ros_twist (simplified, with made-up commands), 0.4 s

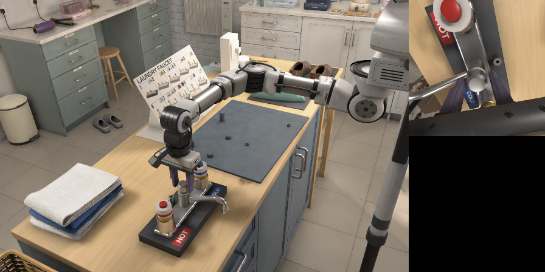R 637 434 126, 0 -1 -100, 100 -1 0, 42. Base. Camera 106 1108 838, 46 -70 -54, -85 -52 -5

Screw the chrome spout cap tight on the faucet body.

twist: {linear: {x: 0.000, y: 0.000, z: 0.001}, angular: {x: -0.01, y: 0.01, z: 1.97}}
gripper: {position: 0.043}
cmd_vel: {linear: {x: 0.000, y: 0.000}, angular: {z: 0.000}}
